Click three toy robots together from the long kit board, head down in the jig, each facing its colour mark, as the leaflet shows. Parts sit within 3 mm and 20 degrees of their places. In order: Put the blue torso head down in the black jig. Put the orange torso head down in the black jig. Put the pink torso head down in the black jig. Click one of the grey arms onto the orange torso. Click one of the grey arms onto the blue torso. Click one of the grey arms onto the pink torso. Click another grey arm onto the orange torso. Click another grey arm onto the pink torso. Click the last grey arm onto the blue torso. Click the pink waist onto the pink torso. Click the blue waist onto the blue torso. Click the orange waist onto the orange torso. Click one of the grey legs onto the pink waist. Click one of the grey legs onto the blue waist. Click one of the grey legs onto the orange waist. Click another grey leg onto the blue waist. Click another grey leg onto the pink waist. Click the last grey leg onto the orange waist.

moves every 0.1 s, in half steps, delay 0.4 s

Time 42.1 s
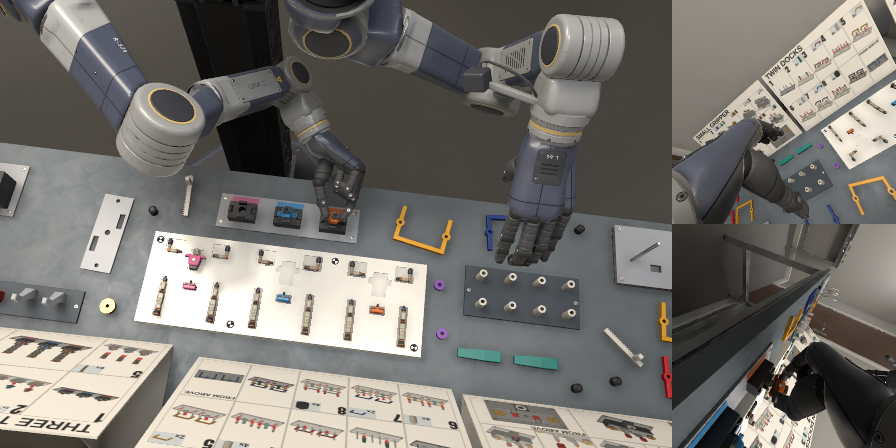C569 R507739345488537408599515493007t516530624i516560625m507545562r490542556l478542551e449668344 L563682322500600500512500599096t515512623i521394624m504394625r487393622l472396602e568697384

R500500500495502496500
R497502503488502490500
R496504507483502487500
R493504510480502484500
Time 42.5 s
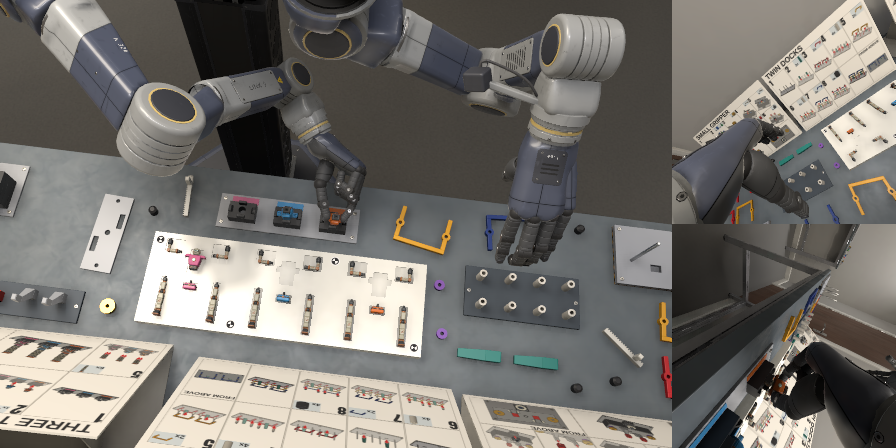C569 R508739344488537408599515493007t517530624i516560625m507545562r490543556l478542551e449668344 L563682322500600500512500599096t515512623i521394624m504394625r487393622l472396602e569697384

R493504509480500484500t501517494
R493504509483500487500
Re498526506
R499498504496500499500
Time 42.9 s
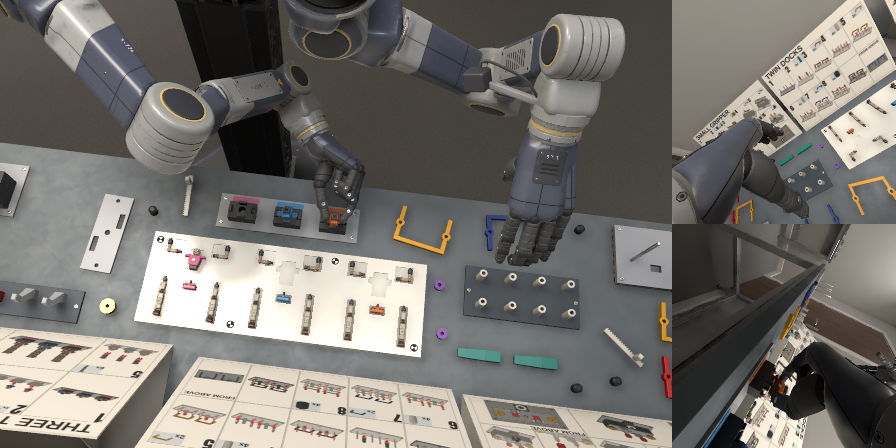C569 R507740344489529405599507491007t516530624i516560625m507545562r490543556l478542551e451671347 L563682322500600500512500599096t515512623i521394624m504394625r487393622l472396602e569697384

hold
hold
R498500501
hold
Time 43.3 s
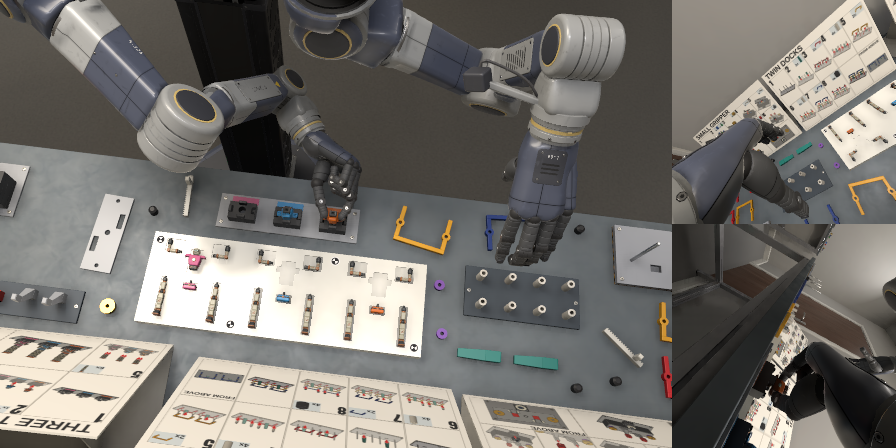C569 R507740345491521403599498490007t516530624i516560626m507545562r490543556l478542551e453677350 L563682322500600500512500599096t515512623i521394624m504394625r487393622l472396602e569697384

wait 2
R499502502
R499506502
R499508502
R497506503
R497504503
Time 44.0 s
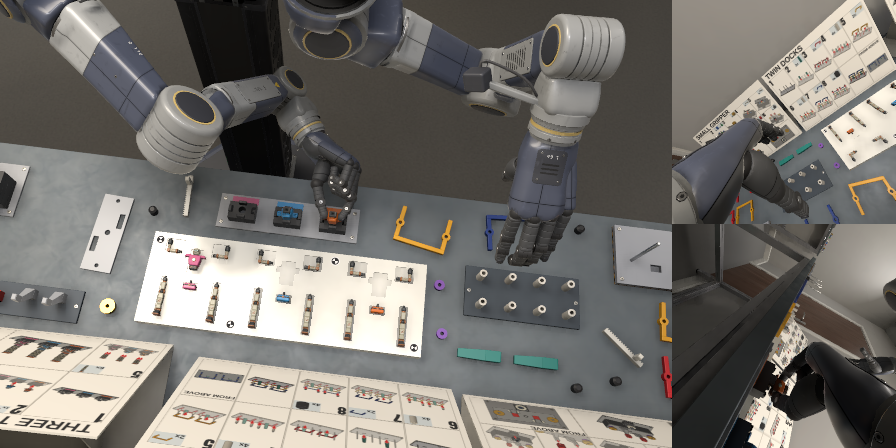C569 R507740345491520403600498490007t516530624i516560626m507545562r490543556l478542551e452677350 L563682322500600500512500599096t515512623i521394624m504394625r487393622l472396602e569697384

hold
R499502502
hold
R498500501
